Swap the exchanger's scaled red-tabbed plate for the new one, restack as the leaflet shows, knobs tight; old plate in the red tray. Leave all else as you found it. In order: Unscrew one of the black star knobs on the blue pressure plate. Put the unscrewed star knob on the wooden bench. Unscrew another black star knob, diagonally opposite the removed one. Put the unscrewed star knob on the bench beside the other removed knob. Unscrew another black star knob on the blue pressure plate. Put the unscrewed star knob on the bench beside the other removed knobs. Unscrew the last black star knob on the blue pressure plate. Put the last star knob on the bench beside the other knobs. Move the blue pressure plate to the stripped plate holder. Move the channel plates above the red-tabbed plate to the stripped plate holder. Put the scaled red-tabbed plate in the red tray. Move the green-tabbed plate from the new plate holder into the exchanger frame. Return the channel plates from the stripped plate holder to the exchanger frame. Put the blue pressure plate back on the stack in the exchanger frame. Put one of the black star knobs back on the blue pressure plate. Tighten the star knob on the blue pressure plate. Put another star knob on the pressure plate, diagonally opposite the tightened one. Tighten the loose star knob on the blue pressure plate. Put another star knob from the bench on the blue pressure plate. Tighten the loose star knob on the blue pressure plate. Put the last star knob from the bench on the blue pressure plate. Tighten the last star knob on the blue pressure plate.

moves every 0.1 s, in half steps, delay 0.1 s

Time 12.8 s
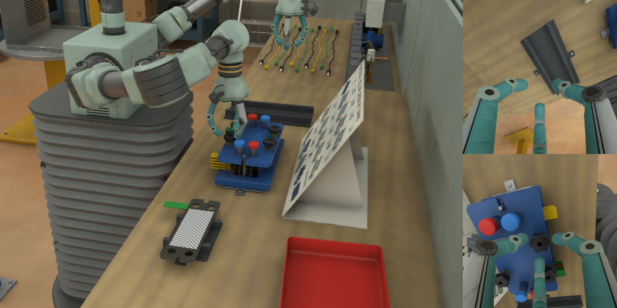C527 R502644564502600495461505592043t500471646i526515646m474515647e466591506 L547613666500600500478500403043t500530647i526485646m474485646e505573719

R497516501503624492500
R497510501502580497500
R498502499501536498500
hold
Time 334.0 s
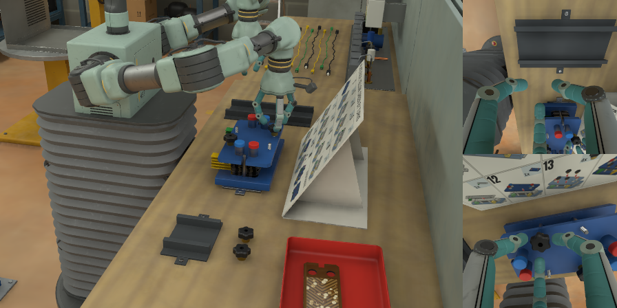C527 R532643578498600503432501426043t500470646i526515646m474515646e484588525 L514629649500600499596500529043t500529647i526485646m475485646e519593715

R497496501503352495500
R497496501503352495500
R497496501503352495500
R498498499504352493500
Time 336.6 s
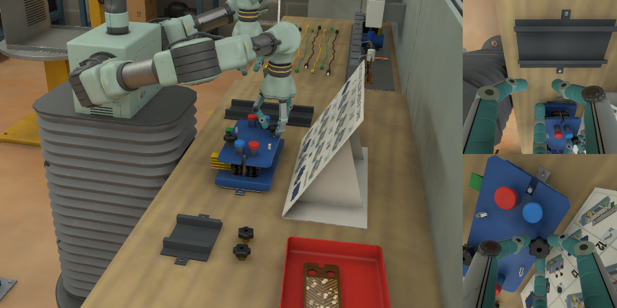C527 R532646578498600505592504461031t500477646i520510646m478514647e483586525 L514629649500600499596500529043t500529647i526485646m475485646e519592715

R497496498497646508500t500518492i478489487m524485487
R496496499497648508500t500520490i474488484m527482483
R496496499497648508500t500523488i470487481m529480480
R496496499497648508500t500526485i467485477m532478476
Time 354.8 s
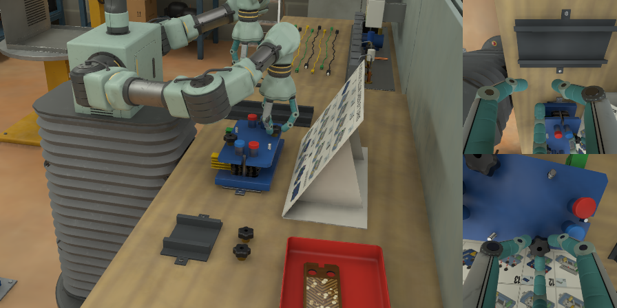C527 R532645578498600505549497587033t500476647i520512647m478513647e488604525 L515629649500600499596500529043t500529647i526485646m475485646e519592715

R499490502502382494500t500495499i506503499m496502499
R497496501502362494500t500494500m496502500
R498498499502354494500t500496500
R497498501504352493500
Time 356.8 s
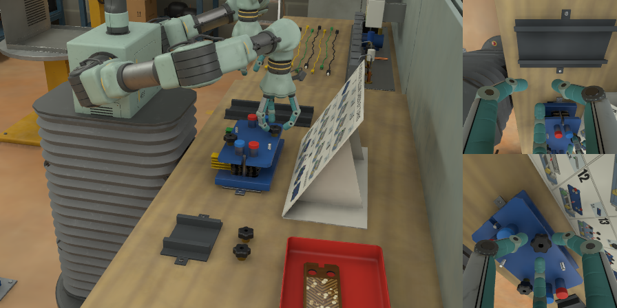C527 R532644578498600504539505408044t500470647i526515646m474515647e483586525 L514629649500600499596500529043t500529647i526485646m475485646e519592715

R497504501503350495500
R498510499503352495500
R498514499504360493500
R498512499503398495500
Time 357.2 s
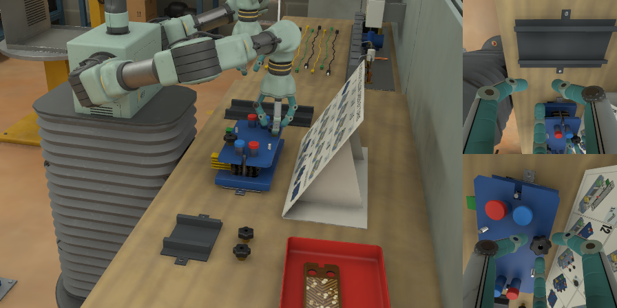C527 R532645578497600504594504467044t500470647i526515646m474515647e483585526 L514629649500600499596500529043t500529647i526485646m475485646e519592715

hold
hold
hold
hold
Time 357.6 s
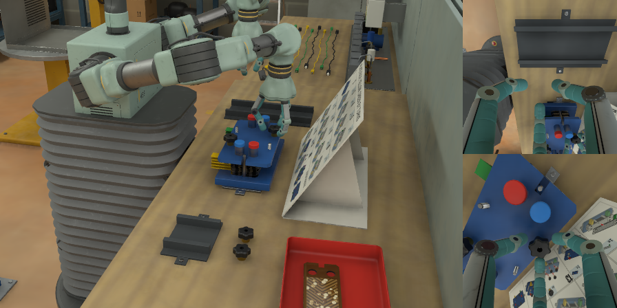C527 R532646578497600505600503491044t500470647i526515646m474515647e483585526 L514629649500600499596500529043t500529647i526485646m475485646e519592715

R497498501499500497500t500505500i497499500m504498500
Rt500506500i496498500
R497496501t500506500m504498500
Rt500506500i496498500m504497500
Rt500506500i496498500m504497500
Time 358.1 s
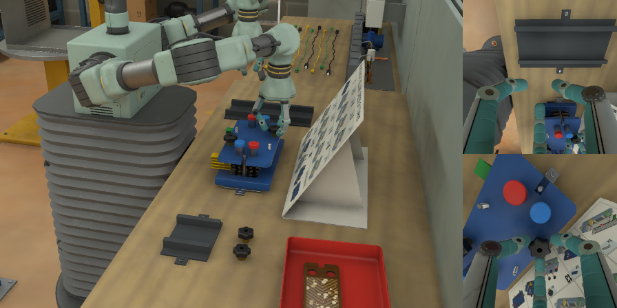C527 R532646578498600504600502491035t500476647i523513646m477513647e482585526 L514629649500600499596500529043t500529647i526485646m475485646e519592715

R497498501500504500500t500501500m501500500
R499498502499524502500t500500499i496498500m500500499
R499498502501550503500t500509496i494496497m509495496
R499498502499586504500t500522490i479488488m525485487
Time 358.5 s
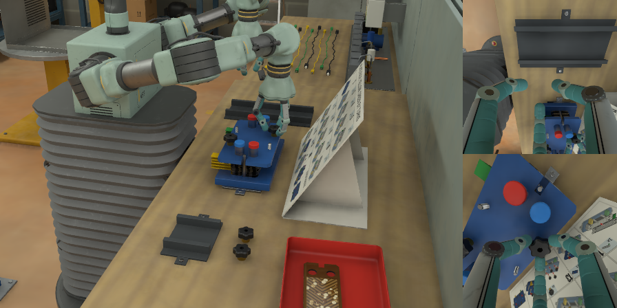C527 R532646578498600504599502485032t500477647i520511647m478514647e483585526 L514629649500600499596500529043t500529647i526485646m475485646e519592715

R498498499499616504500t500528486i472485482m532481480e507520497
R498496499498638506500m530481480
R498496499498646506500m529480481
R497496501497648508500t500526486i471485481m530478479
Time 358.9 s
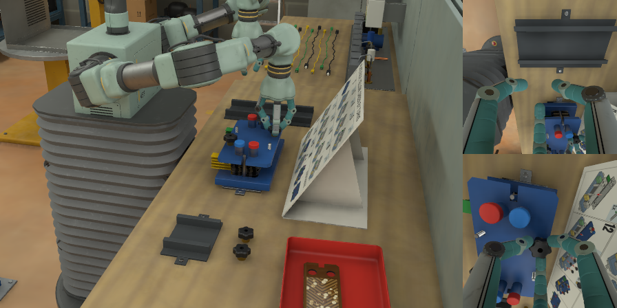C527 R532646578498600505571505430028t500480647i519510646m480514646e483587525 L514629649500600499596500529043t500529647i526485646m475485646e519593715

R497496501497648508500t500529483i467483477m533476475
R496496499497648508500t500532481i464481473m536475471
R496496499497650508500t500533479i463480471m537474469
R494496501497650508500
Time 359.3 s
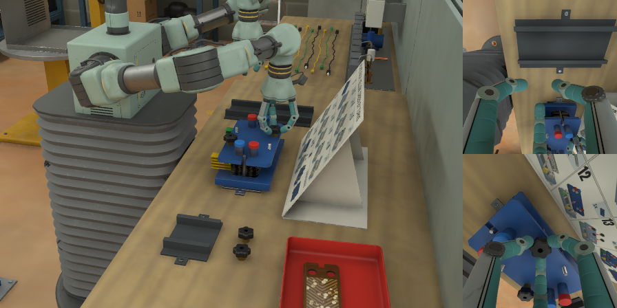C527 R532647578498600505495505400028t500480647i519510645m480513646e484589525 L515629649500600499596501529043t500529647i526485646m475485646e519592715

R494496501497650508500
R494496501497648508500
R493496503497648508500e509526501
R493496503497648508500
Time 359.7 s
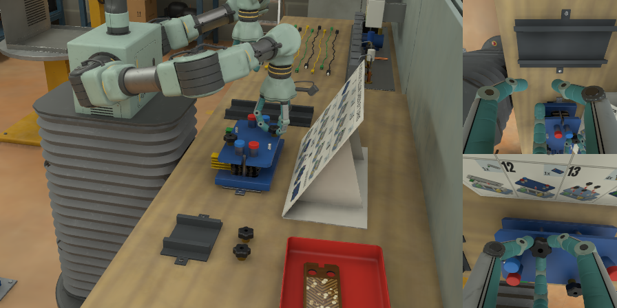C527 R533647577499600504422502437027t500480646i519510645m480513646e484592524 L515629649500600500596500529043t500529647i526485646m475485646e519592715

R492496504499648509500
R492496504499648509500
R494496506499648509500i463481471m537473468
R494496506499648509500
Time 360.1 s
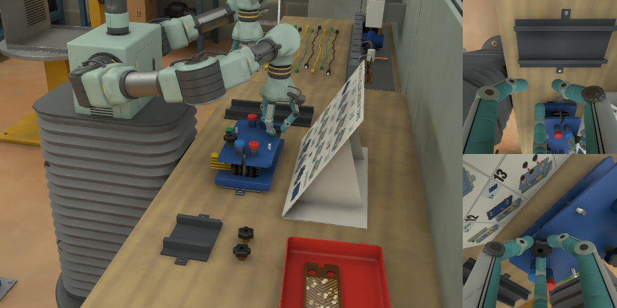C527 R532647577499600504401498515027t500480646i519510645m481514647e485596524 L515629648500600500596500529043t500529647i526485646m475485646e519593715

R494496506500648507500
R496496507500648507500
R496496507500648507500
R497496508499648509500e515536510
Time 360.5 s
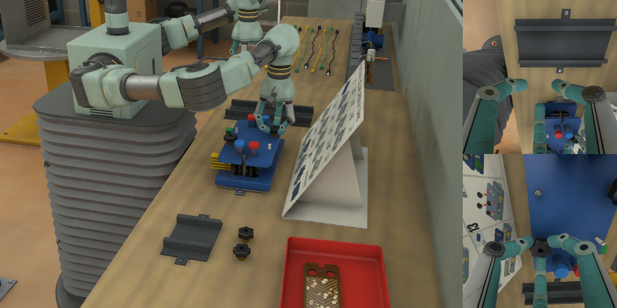C527 R532647577499600504445496583027t500480646i519510645m480513647e486599523 L514629648500600500596500529043t500529647i526485646m475485646e519593715

R497496508499648509500
R497496508500650507500i462481471m536472468
R500496507498650506500
R500496507498648506500
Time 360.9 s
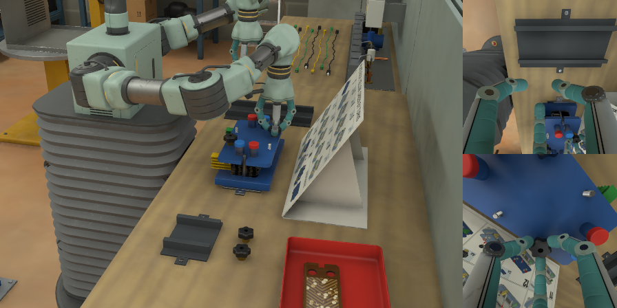C527 R532647577498600504526497597027t500480646i518511645m480512646e487605524 L514629648500600500596500529043t500529647i526485646m475485646e519593715

R501496506498640506500
R499498504501602503500
R498498506501558503500i459486469m532469469
hold
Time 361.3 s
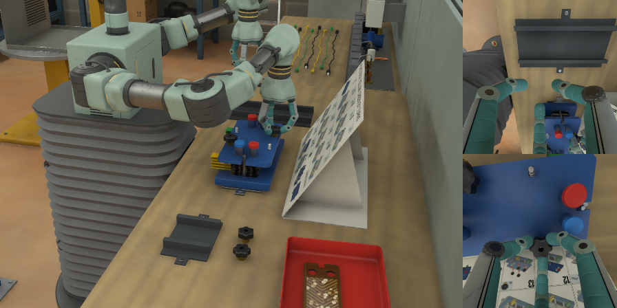C527 R532647577498600504583499556028t500480646i522507646m484515646e488609525 L514629648500600500596500529043t500529647i526485646m475485646e519593715

Ri458488469m531468469
hold
R498496506501502498500i458488469m530467469
hold
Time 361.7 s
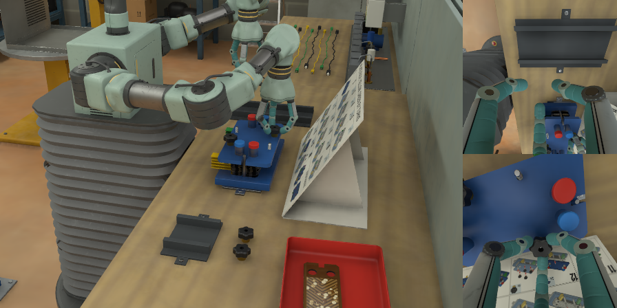C527 R532647577498600504585500552028t500480646i521507646m483515646e488609525 L514629648500600500596500529043t500529647i526485646m475485646e519593715

hold
Rt501533479i458488469m531467468
R498494506t500518492i477491488m519481487
R498490506t500501500i500499500m501500500
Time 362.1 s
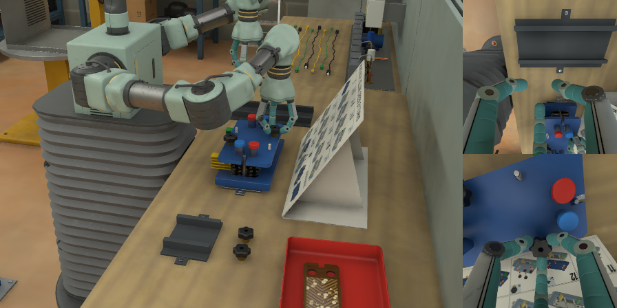C527 R532647577498600504585499552028t500479646i521508646m483514646e488609525 L514629648500600500596500529043t500529647i526485646m475485646e519593715

R498484506501488498500t500499500i501501500m499501500
R498480506501466498500t500498500i502502500m498501500
R498480503502434497500t500498499i502502499m498501499
R499486502501404496500t500495499i505504500m495502500
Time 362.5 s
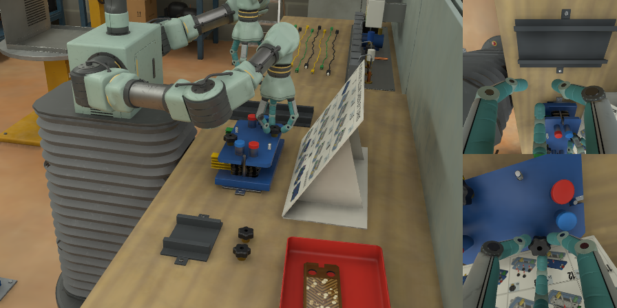C527 R532645578498600505580499560034t500475648i523509646m480516647e488606525 L514629649500600500596500529043t500529647i526485646m475485646e519593715

R498494499502384494500t500494499i503505501m494501500
R498496499502374494500t500496499m495499500
R498498499503370495500t500499500i500503500
R497496501502370494500
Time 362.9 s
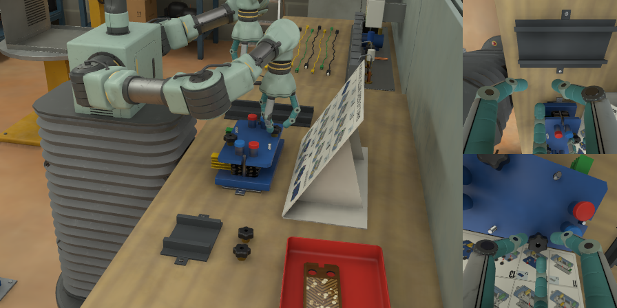C527 R532644578498600504529496596044t500470646i526513647m475516647e487601525 L514629649500600499596500529043t500529647i526485646m475485646e519593715

R497500501502370494500
R497502501502370494500
R497508501503370495500e497494498
R498512499503370495500
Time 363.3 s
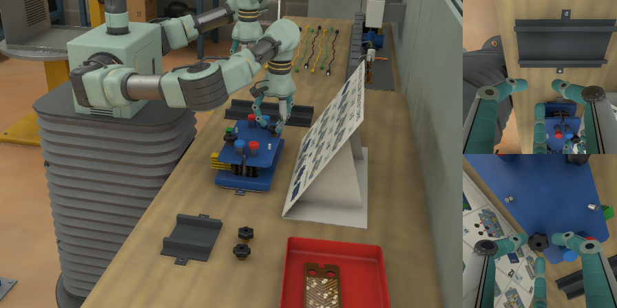C527 R532644578498600504457495590044t500470647i526514646m474515646e486598524 L514629649500600499596500529043t500529647i526485646m475485646e519593715

R498514499503392495500
R497510498501430496500
hold
hold
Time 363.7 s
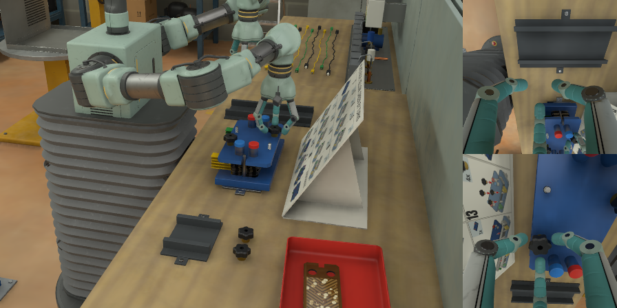C527 R532647578498600505415496553044t500470647i526514646m474515646e486597524 L514629649500600499596500529043t500529647i526485646m475485646e519592715

hold
hold
R497496501502502501500t500505500i496498500m504497500
hold
R497496501t500505500
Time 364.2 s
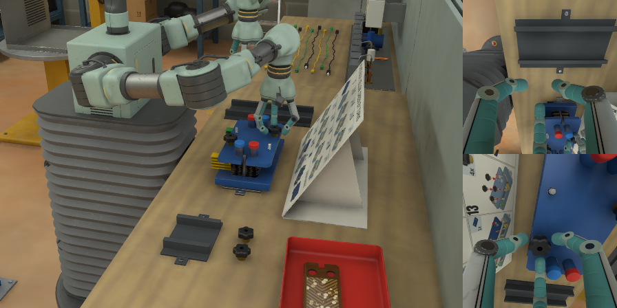C527 R532647578498600505415496552040t500473647i524514646m476514646e486597524 L514629649500600499596500529043t500529647i526485646m475485646e519592715

Rt500505500i496498500m504498500
Rt500500499i496498500m504498500
R497496501500504500500t500499500i501500500m504498500
R497498501499524502500i501500500m504497500
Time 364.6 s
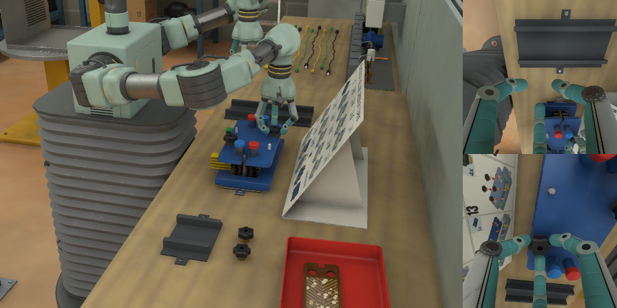C527 R532646578498600505415496552033t500474647i522513647m480512647e486597524 L514629649500600499596500529043t500529647i526485646m475485646e519592715

R497498501499548502500t500514495i485491493m514492493
R498498499498574503500t500524489i472484483m526485483
R498498499499588504500i474486485m524486484
R497496501499598504500t500524488i470485482m525482482
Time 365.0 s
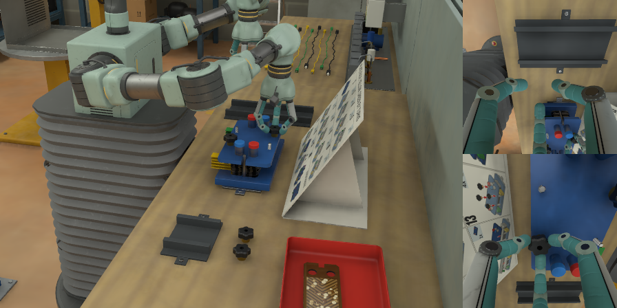C527 R532647578498600505432495573029t500477646i521509646m484513646e486599524 L515629649500600499596500529043t500529647i526485646m475485646e519592715

R496496499499596504500t500526486i466486478m526478479
R496496499498570503500t500529484i460487474m526473476
Rt500532481i456489470m526469472
R497494501500514500500i458492472m526467472
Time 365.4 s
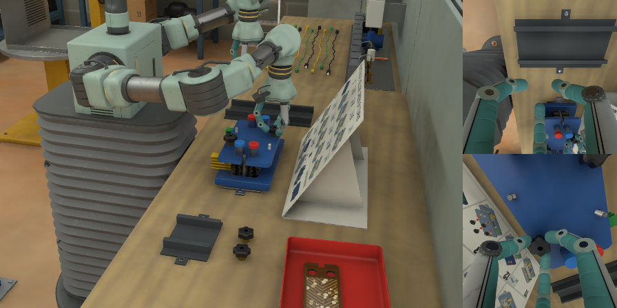C527 R532647578498600505473495596028t500477646i521502645m489518645e487601524 L514629649500600500596500529043t500529647i526485646m475485646e519592715

R499494502i459495473m525465471
Ri459496473m525464471
Ri459497474m524463471
Rt500517492i477494488m518480486
Rt500501500i500499500m501500500
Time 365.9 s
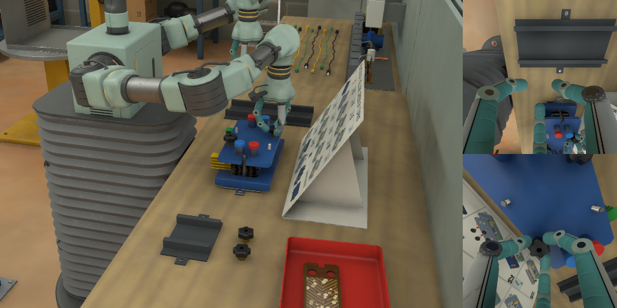C527 R532647578498600505476495597028t500477646i521501645m488518645e486601524 L514629649500600500596500529043t500529647i526485646m475485646e519592715

Rt500499500i501501500m499501500
Rt500498500i501502500m497501500
Rt500497500i501503500m496501500
Rt500495499i503506500m492501500
R497490501t500494500i503510501m491498501
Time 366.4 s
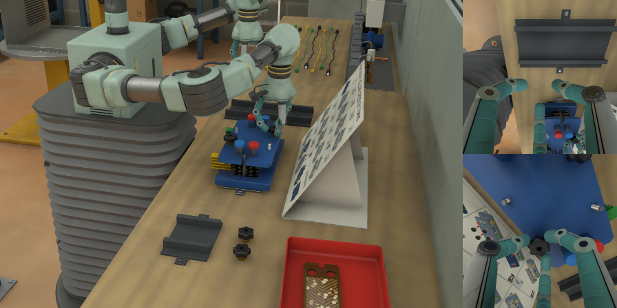C527 R532646578498600505477495597035t500473646i525503645m485520645e487601524 L514629649500600499596500529043t500529647i526485646m475485646e519592715

R497478501498500499500t500497500i502511501m491496501
R496458492497498498500t500500501i501507501m494496501
R493436478497492498500i500503501
R486432449497482498500m498499500
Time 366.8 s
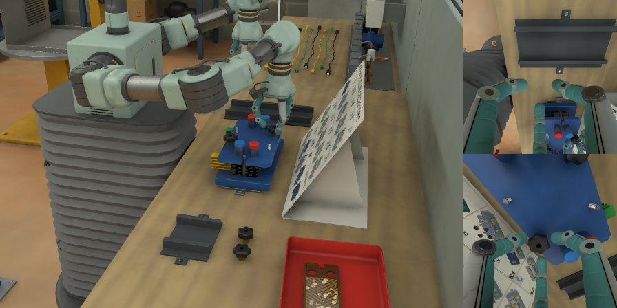C527 R532643577499600504476496597044t500470646i526514646m476516646e486597524 L515629649500600499596500529043t500529647i526485646m475485646e519592715

R477446415497472498500i499501500m498499500
R472468387495462497500
R468486372495458497500
R465494368497454498500
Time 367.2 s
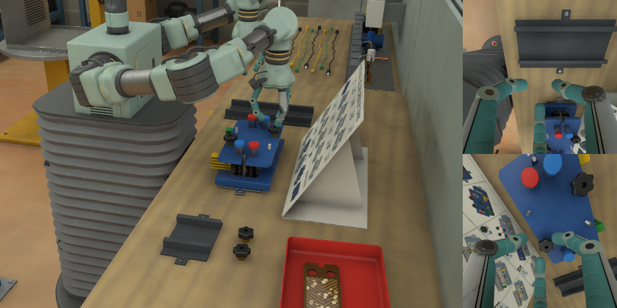C527 R529635564500600502461498592044t500470647i526515647m474515646e476591515 L514629649500600499596500529043t500529647i526485646m475485646e519593715

R465498368497454501500
R467498370497454501500
R467498370498454499500
R467496370498454499500
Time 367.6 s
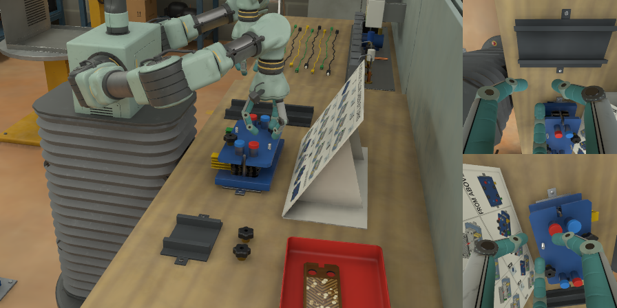C527 R524635542500600501439499579044t500470647i526515647m474515646e464589504 L514629649500600499596500529043t500529647i526485646m475485646e519593715

R467498370500454500500
R467498370500454500500
R467498370500454500500
R467500370498454499500
